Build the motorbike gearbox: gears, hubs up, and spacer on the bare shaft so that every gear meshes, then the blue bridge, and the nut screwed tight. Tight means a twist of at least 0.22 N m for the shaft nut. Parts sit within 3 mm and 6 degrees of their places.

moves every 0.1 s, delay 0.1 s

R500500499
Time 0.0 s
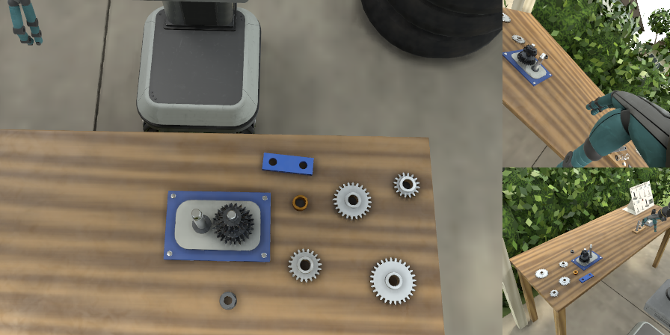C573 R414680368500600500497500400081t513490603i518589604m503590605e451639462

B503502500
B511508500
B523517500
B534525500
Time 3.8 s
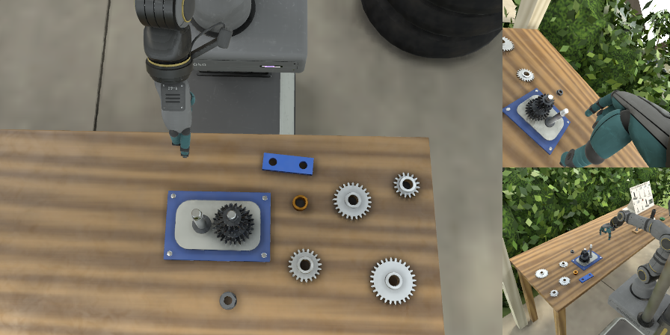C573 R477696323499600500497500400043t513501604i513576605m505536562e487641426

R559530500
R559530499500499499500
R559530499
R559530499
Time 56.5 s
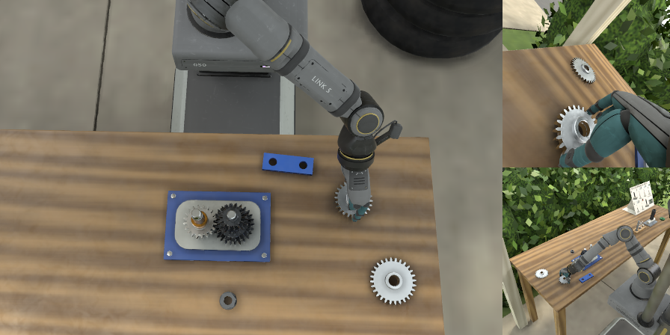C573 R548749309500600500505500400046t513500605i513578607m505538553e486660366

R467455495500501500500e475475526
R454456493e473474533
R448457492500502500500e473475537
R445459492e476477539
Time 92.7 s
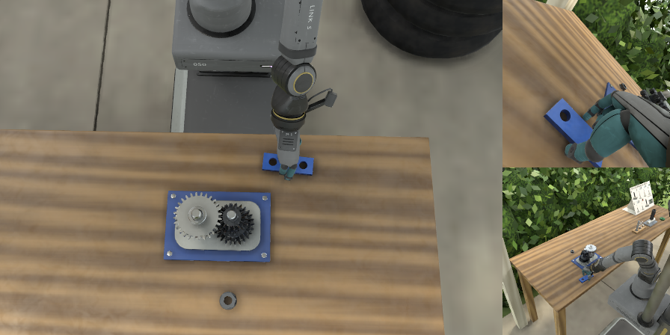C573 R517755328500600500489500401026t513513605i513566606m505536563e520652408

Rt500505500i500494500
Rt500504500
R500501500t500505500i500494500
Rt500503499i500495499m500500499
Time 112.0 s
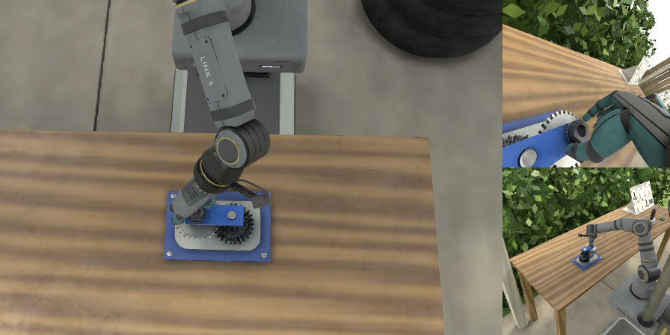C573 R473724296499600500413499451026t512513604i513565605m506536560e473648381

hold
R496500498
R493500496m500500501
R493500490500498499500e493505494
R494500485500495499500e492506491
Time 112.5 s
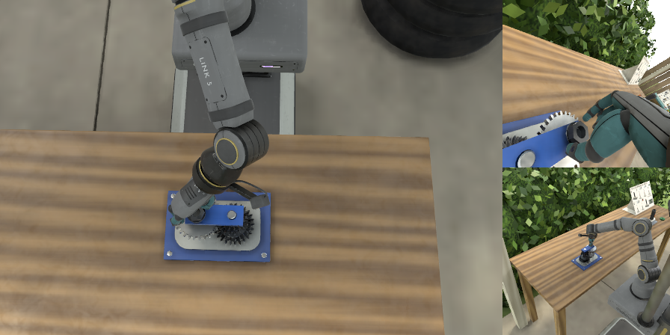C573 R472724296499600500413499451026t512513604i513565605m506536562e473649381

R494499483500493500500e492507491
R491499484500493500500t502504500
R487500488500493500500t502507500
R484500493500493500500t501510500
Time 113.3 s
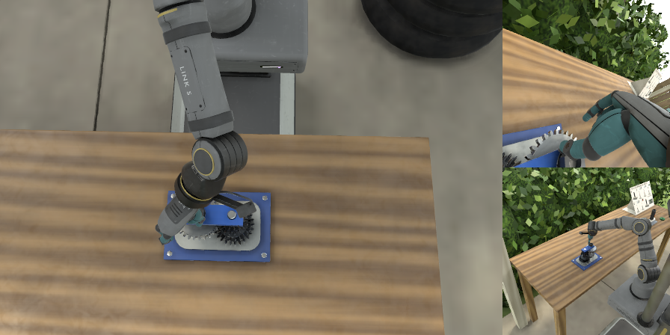C573 R466724290500600500421500438021t522517604i513565605m506536563e469649381

R501501516500492501500t489499500
R507501514500492501500t489495500
R513501509500492500500t491491501
R516501504500492500500t495488501
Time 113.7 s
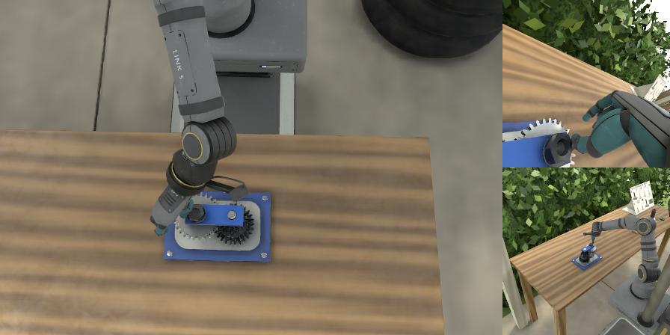C573 R466724294499600500427499432014t510525603i513565605m506536563e470646386

R518501497500493500500t499486502
R517501492500493500500t503487501
R512501487500493500500t506490501
R507501484500493499500t510495501
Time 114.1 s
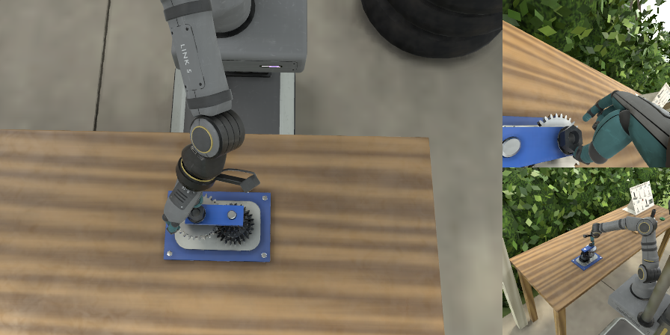C573 R471724294499600500433499426028t502510603i513565605m506536563e470647385

R500500483500493500500t512500501
R494500484500493500500t512505501
R489500488500493500500t509509501
R485500494500492500500t504512500
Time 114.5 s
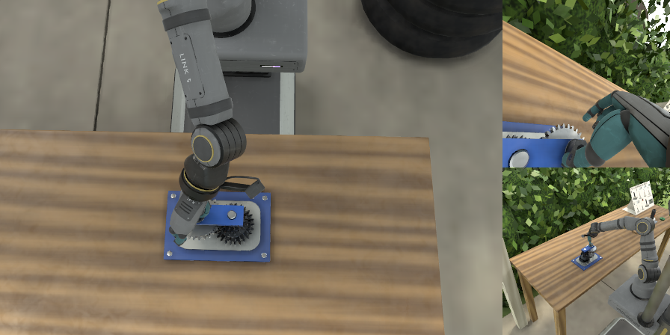C573 R472724289499600500440500420037t515501604i513565605m506536563e468649382

R485500501499492500500t500514500
R485500507499493500500t497514500
R489500512500493500500t490512500
R494502515501493500500
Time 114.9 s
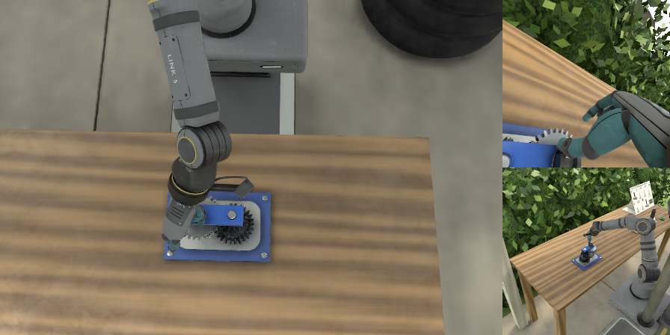C573 R468724288500600499446499416021t526517604i513565605m506536563e467648385

R501502516501492500500t487498501
R508502514500492500500t488492501
R514502510500492500500t490486502
R518502505500492500500t494482502
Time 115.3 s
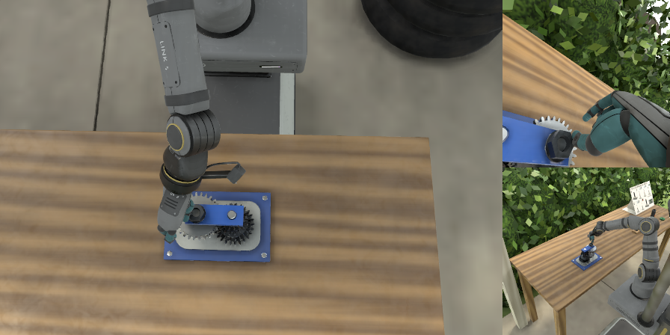C573 R468724293500600499454500411010t511528602i513565605m506536563e468645389

R519502498500492500500t499480502
R518501492500492500500t504483501
R513500486500493500500t508489501e491507489
R507500484500493500500t511496501
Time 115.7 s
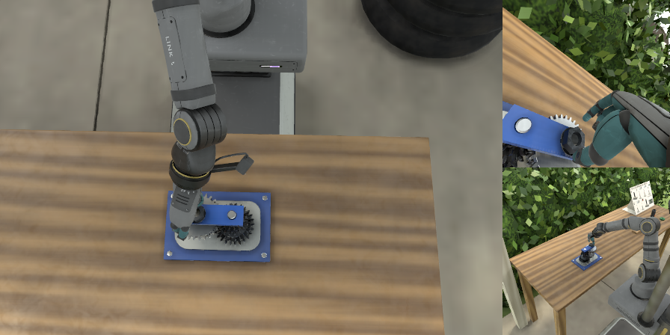C573 R473725292500600500462500407032t502506603i513565605m506536563e467646388

R499500484500493500500t512502501
R493500485500493500500t510507501
R488500490500493500500t506511501
R485500495500493500500t501514500
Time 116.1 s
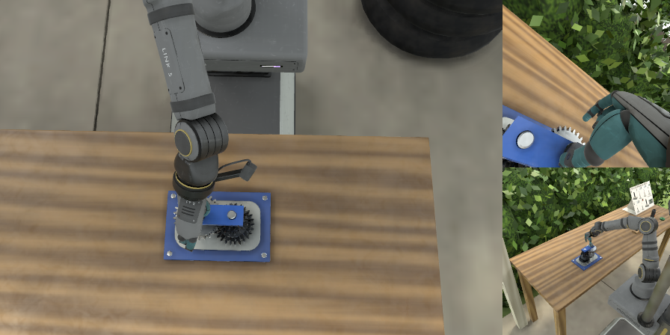C573 R474725288500600500470500405038t518500604i513565605m506536563e463649385

R485500502499492500500t498515500
R485501507500492500500t492514500
R489501513500492500500t489510500
R493502516500492500500t486503500
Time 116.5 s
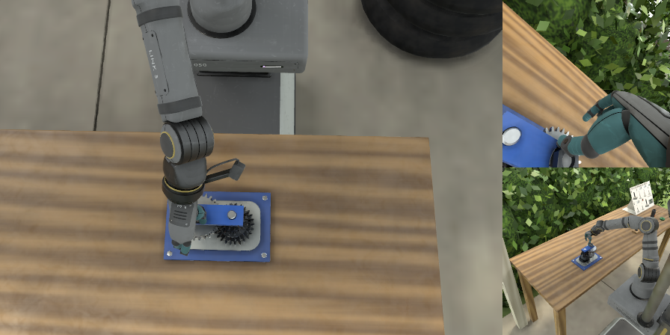C573 R470724288500600499478499402019t527520603i513565605m506536563e461648387

R502502517500492500500t485495501
R508503515501492500500t486487502
R514502510501492500500t489481503
R518502505501492500500t494476503
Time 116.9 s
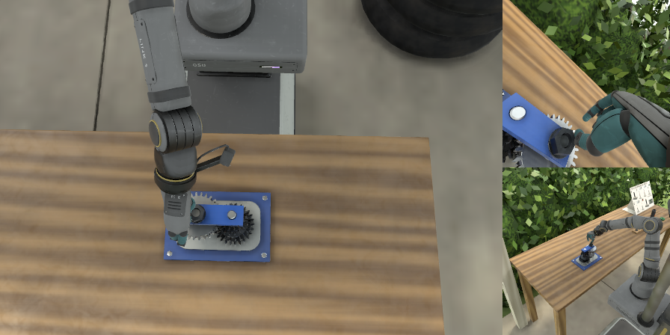C573 R470724292500600499486499401007t508531600i513565605m506536563e460647390

R519502498500493500500t499476503
R518502493500493500500t504480502
R513501487500493500500t510489501
R506500484500493500500t513497502
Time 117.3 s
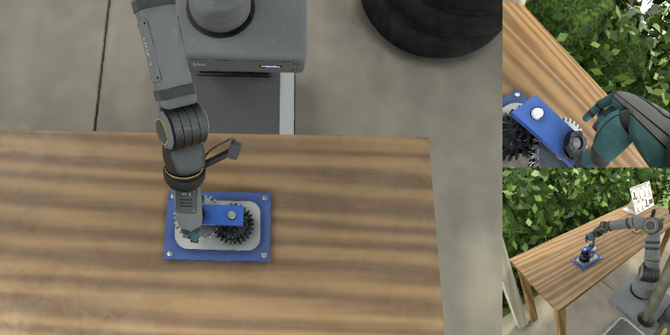C573 R475725292499600500495500400036t499503603i513565605m506536563e459648388

R499500484500493499500t515504502
R493500486500493499500t513510502
R488501491500492500500t507516501
R485501496499492500500t501519500
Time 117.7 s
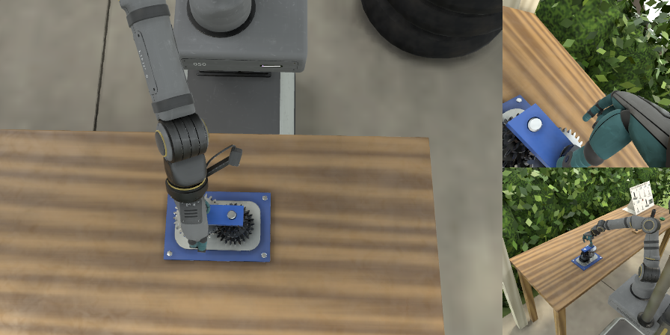C573 R476725288500600500503500400043t520495604i513565605m506536563e455652385

R485501503499492500500t495521500
R485501507500493500500t492520500
R489501512500492501500t485516500
R493502514500492501500t481512500
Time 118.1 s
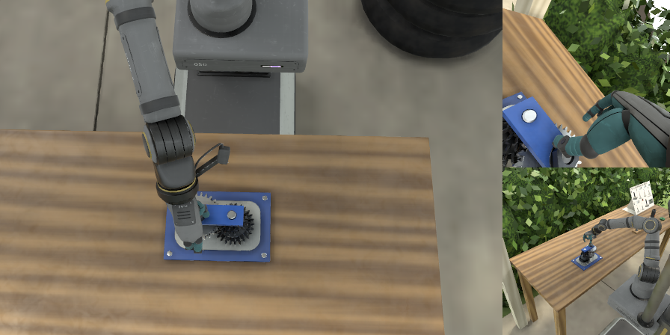C573 R473725289500600500511500401024t533514603i513565605m506536563e451653387

R498502513500492501500t477506500
R503502511500492500500t475500501
R506502507500492500500t474494502
R508501502500492500500t475489502
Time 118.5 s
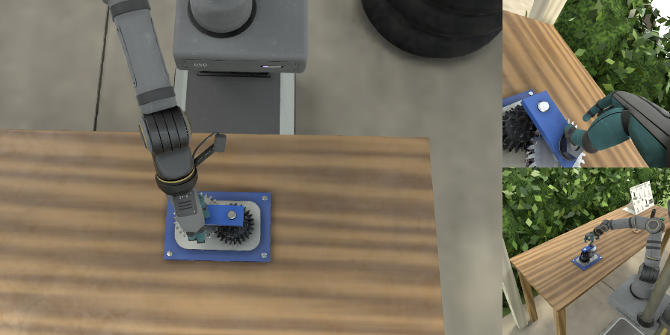C573 R475725293500600499519499402011t526528601i513565605m506536563e449653390

R508502496500492501500t476487501e490510492
R507502491501492500500t477486499e489513488
R502502487501492500500t479488498
R497502485500492500500t481490497
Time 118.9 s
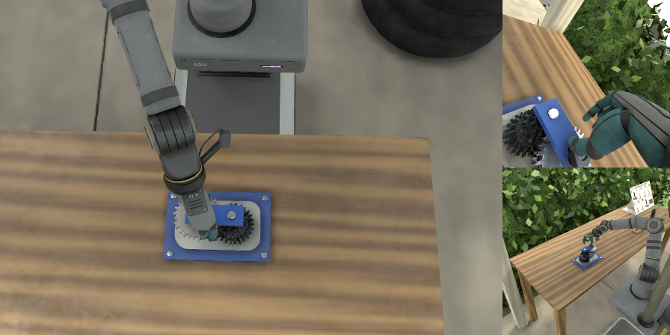C573 R479725292500600500528500404022t513516604i513565605m506536563e447656387

R491502486500492500500
R485502488499492501500t482498497
R480501492500491501500t481503497
R478501497500491501500t477506498
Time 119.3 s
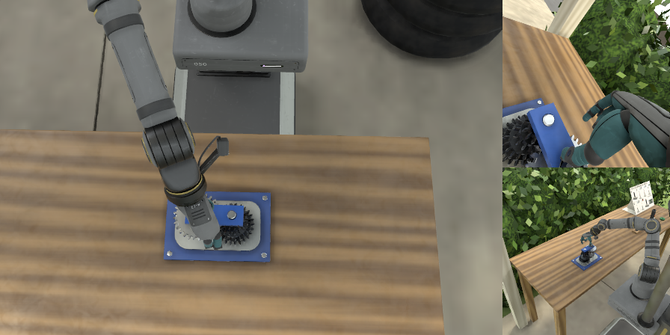C573 R480725288501600500535500406034t519504604i513565605m506536563e443660384

R477502502500491500500t475508498
R479502507499490501500t472508498
R483502510499490501500t468506497
R488503512499490501500t465503497
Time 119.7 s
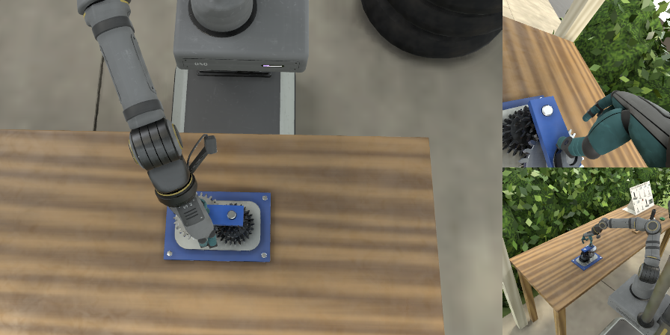C573 R477725290501600500543500409024t527514604i513565605m506536563e439662386

R494503510500490501500t466499497
R499503508500490501500t466497497
R507502502500490500500t472504495
R516501500500491500500t494504498
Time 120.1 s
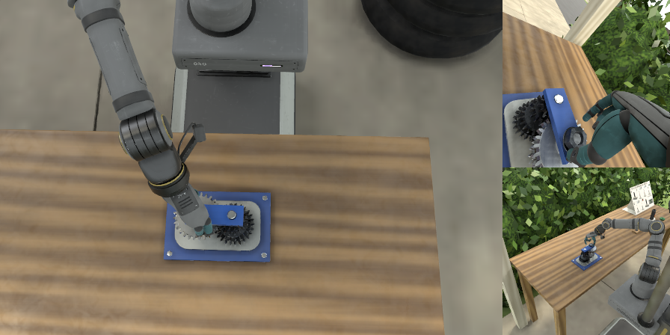C573 R475725294500600500551500414027t496512602i513565605m506536563e437664388

R513500500t514500502
R507499499t521501504
R505499500t524505504
Rt523510503
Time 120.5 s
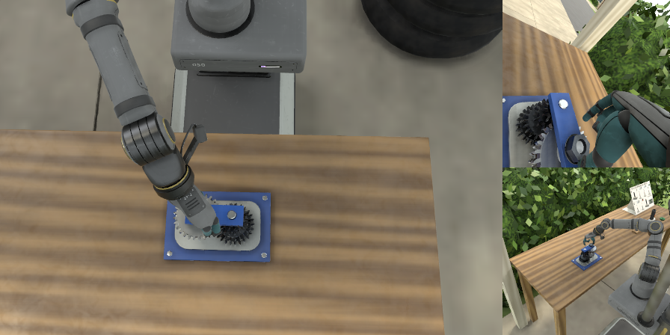C573 R478725294500600500556500417034t498505602i513565605m506536563e436665387

Rt519514501
Rt512516500
R501500498t506513499
R502500495500498500500t499504500
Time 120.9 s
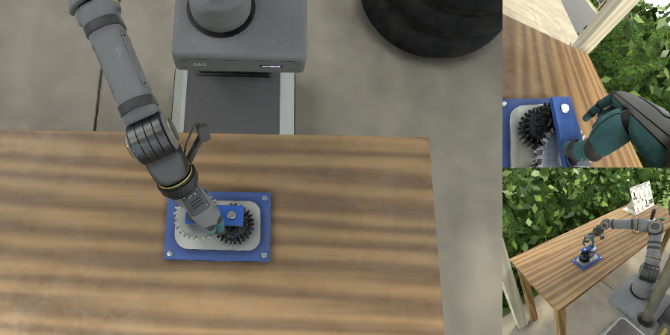C573 R480725294500600500556500417022t520516604i513565605m506536563e437665387

R505500492500495500500t494497500
R504500488500493500500t492494500
R500500486500493500500t494495500
R494500487500493500500t493497500
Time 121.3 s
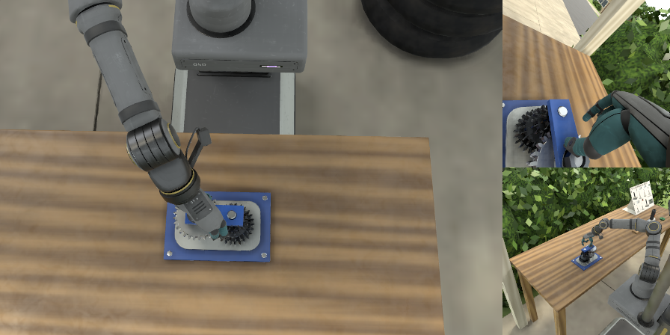C573 R481725291500600500561500421024t519514604i513565605m506536563e437668383

R488500489500493500500t491498500
R484501495500493500500t489496500
R482501501500492500500t488493500
R482499508500492500500t490490500
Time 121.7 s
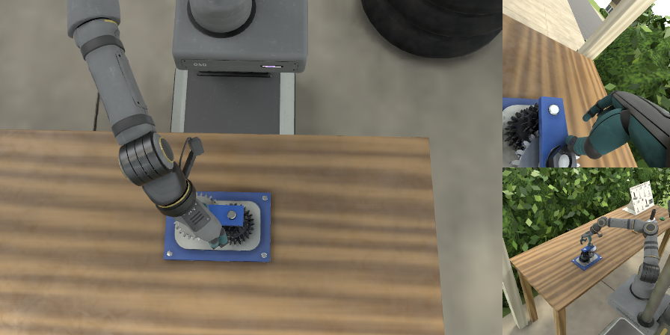C573 R479725288500600500567500426017t514521603i513565605m506536563e435672380

R485496514500492500500t494487501
R490492519500493500500t499487501e488504515
R496490522500493500500t502491501
R499493517t506500500
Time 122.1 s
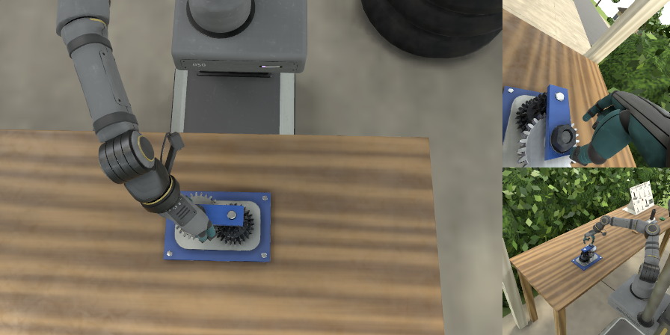C573 R474724293500600500573500432029t506509604i513565605m506536563e431674384

R500496510t506504500
hold
Rt502504500
hold
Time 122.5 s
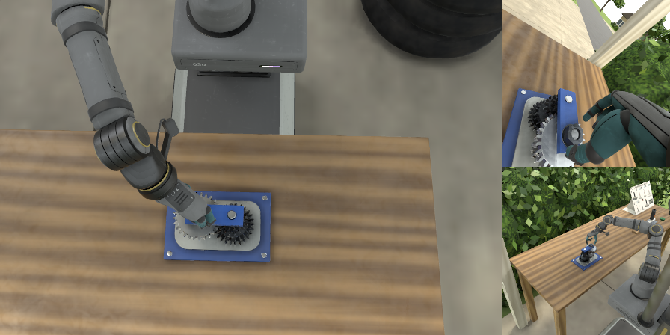C573 R474722296500600500575500434027t512512604i513565605m506536563e431673386

hold
R498505501500501500500
R497510501500502500500t501502500i500498500
R497511501t501504500i500495500
Rt500504500i500496500
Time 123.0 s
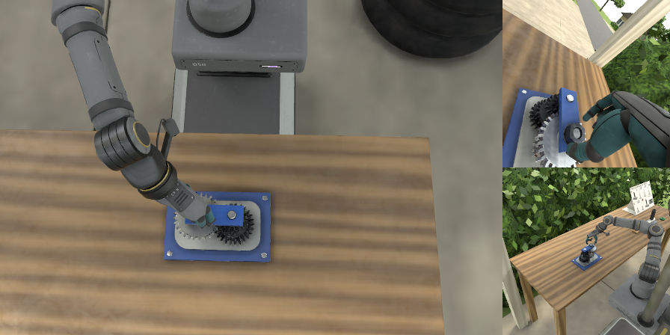C573 R474724296500600500574500433024t513514604i513564605m506536563e430674387

R500503500t500504500i500496500
Rt500504500i500496500
Ri500496500
Rt500504500i500496500
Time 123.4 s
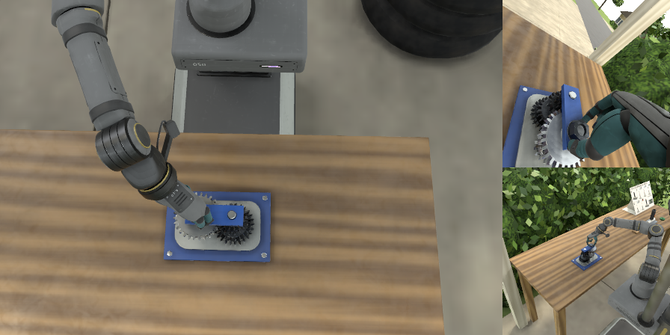C573 R473725297500600500574500433017t513518604i513559605m506536563e430674387

Rt500504500i500496500
Ri500501500
Rt500505499i501494499
Rt502519494i503480493m500500498
Rt503531487i505468485m500500497
Rt504534484i506466482
Rt504534484m500500497
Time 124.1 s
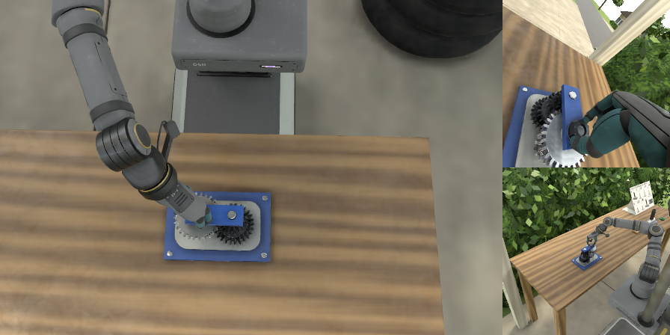C573 R473726297500600500574500433011t513523604i513556605m506536560e430674387

Rm500500497
R500500500500508500500
R500500500500522500500m500500497
R500500500500536500500
R500500500500543500500
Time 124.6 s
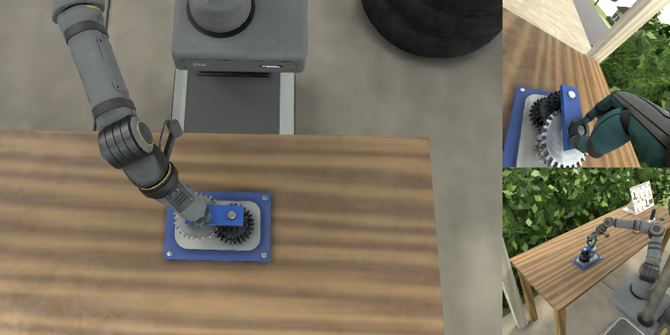C573 R473726297500600500564500423011t513523604i513556605m506537556e433667390

R500500500500546500500m500500498
R500501500500546500500
R500501500500546500500
R500501500500546500500m500501498e568470499
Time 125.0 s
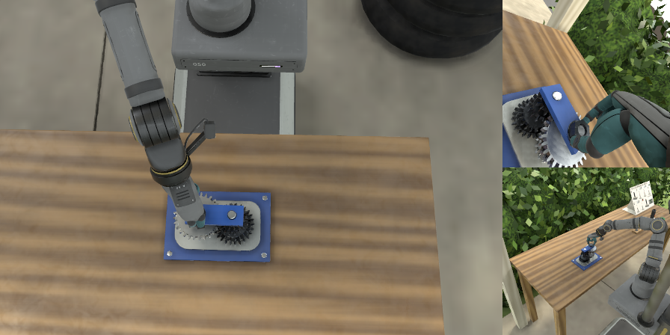C573 R473726297500600500516500401011t512523604i513556605m506537554e454649393

R499500500500538500500
R499499500499524500500
hold
hold
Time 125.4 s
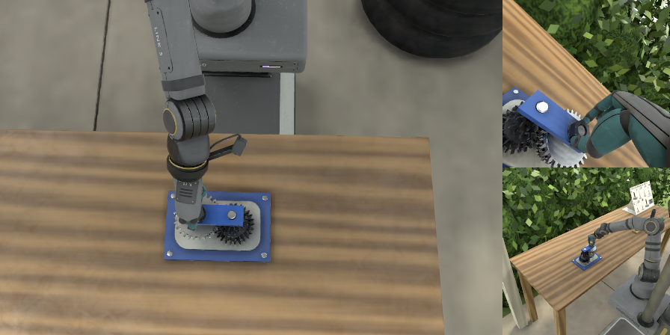C573 R473726297500600500477500403011t512523604i513556605m506538553e466644393

hold
hold
R500500500501514500500
R500500500501528500500
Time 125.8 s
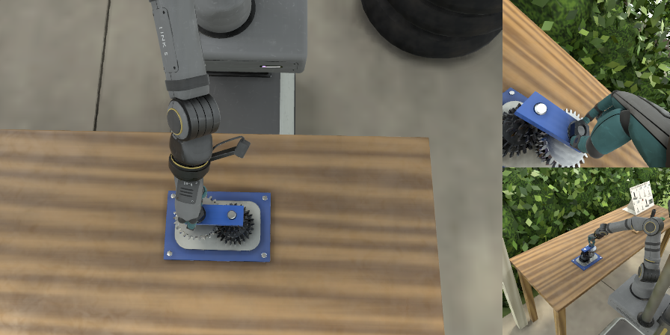C573 R473726297500600499475500403011t513523604i513556605m506538553e467644392

R500500500500539500500
R500500500500542501500
R500500500500544501500
R499500500500544500500
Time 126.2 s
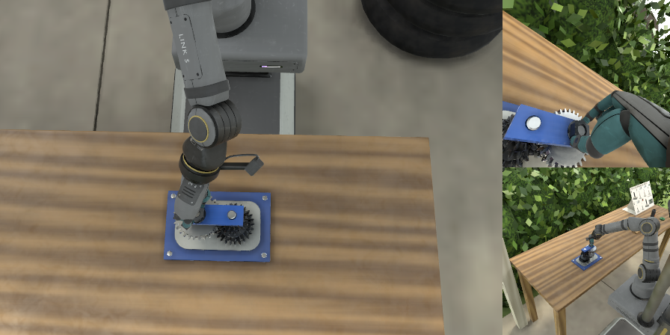C573 R473726296500600500437500422011t513523604i513556605m506538553e471646387

R499500500500544500500e502515470
R500500500500541500500
R500500500500529501500
hold
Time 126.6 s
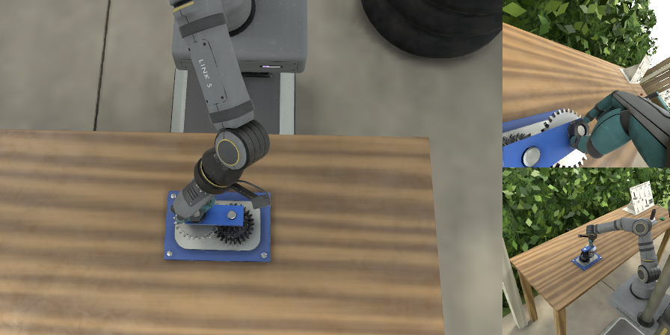C573 R473726296500600500408500461011t512523604i513556605m506538553e473651378

hold
R500499500500501500500
hold
hold
Rt502518494i503482494
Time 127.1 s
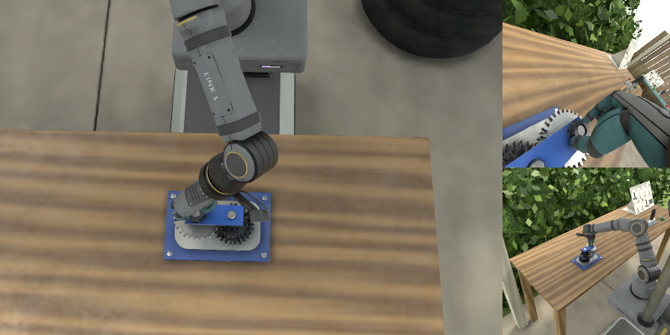C573 R473725296500600500405500469012t512523604i513556605m506538553e473651376

Rt501500500i500499500
Rt500499500i500501500
Rt500498500i500501500
Rt500498500i500501500
R499500501t500498500i500502500
Rt500492500i500508500m500499504
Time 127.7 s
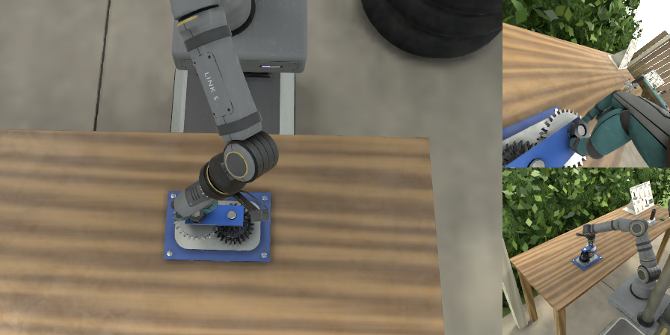C573 R474725296499600500405499469016t512520604i513559605m506538553e473651377

Rt500493500i500508500m500500505
Rt500495500i500505500m500500505
Ri500500499m499500505
Ri500498500m499500505
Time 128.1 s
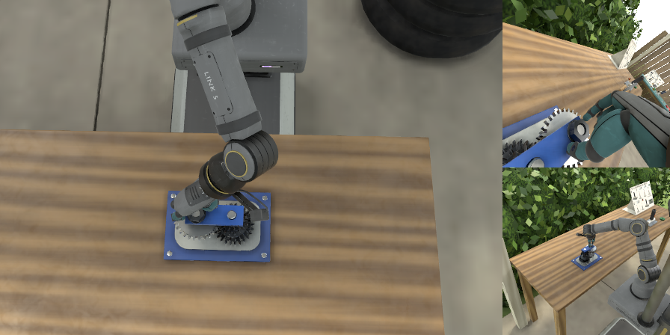C573 R473725297499600500405500469025t512514604i513566605m506537558e473651377

Rt501500500i500499500m500499504
hold
Rm500500501
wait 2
R500500499500485500500
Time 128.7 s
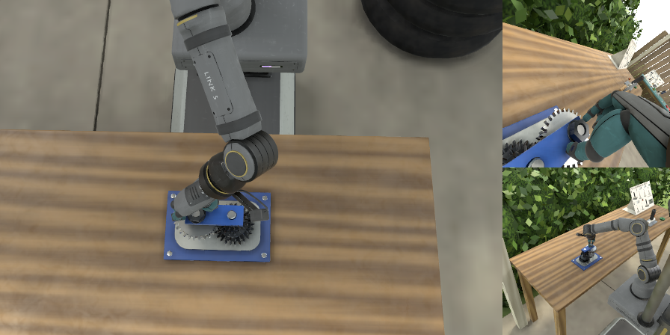C573 R473725297499600500405499469025t513514604i513565605m505537562e473651377

R500500499500470500500
R499499500500458500500
R499499501500455500500
R499499501500454500500
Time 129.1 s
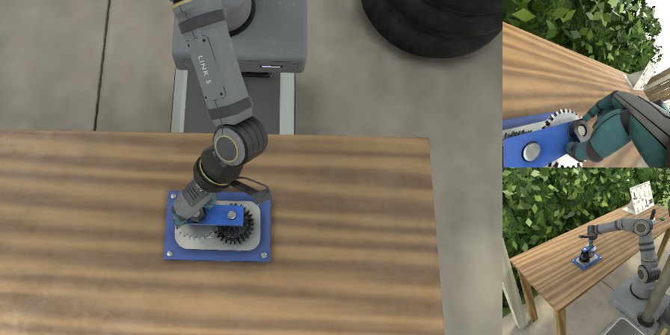C573 R473725296499600500425500434025t513514604i513565605m505537562e472647385

R499500500500454500500e491491525
R499500500500454499500
R499500500500457499500
R499499499499470499500
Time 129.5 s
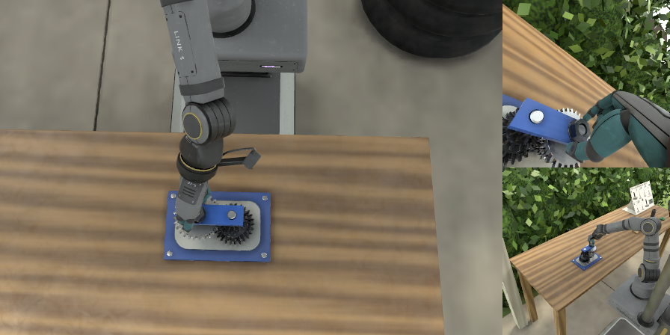C573 R474726297500600501469500405025t513514604i513565605m505537562e468644392

R499498499499484500500t500502500i500498500
R499499499t500505500i500495500
hold
R499501500t500504500i500495500
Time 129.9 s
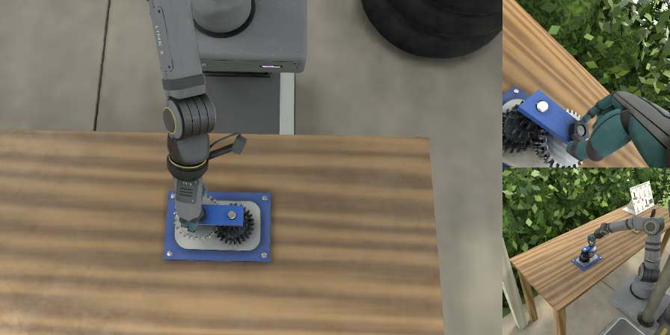C573 R473725297499600500483499402020t513517604i513561605m505537562e466644393

Rt500504500i500495500
hold
Rt500504500i500495500
Rt500504500i500501500
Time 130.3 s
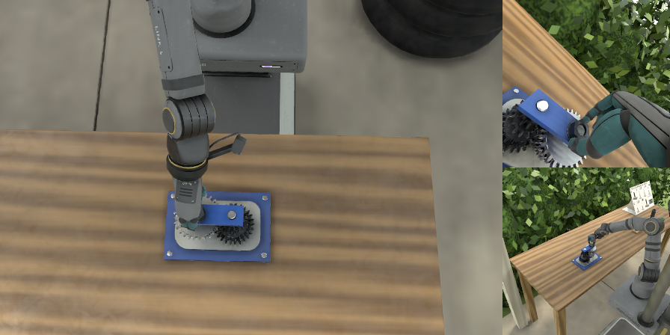C573 R473726297500600500482499402014t513521604i513558606m505537562e466644393

Rt500501500i500501500
Rt501512497i502486496m500500499
Rt502524491i504472489m500500497
Rt504534484i507464482
Ri506466482m500500497
Ri505466482m500500497
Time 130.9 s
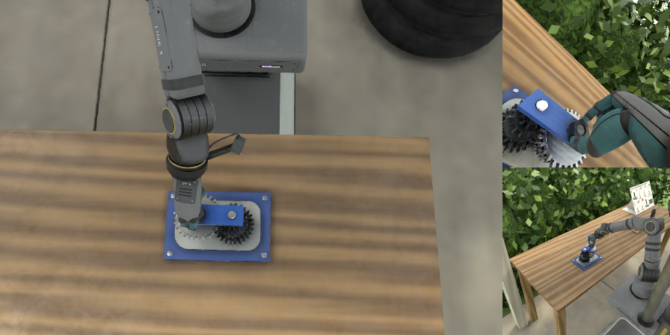C573 R473726297500600499482499402011t513523604i514556605m505537560e466644393

Rt504533484
R500500500501508500500m500500497
R500500500501522499500
R500500500500536500500
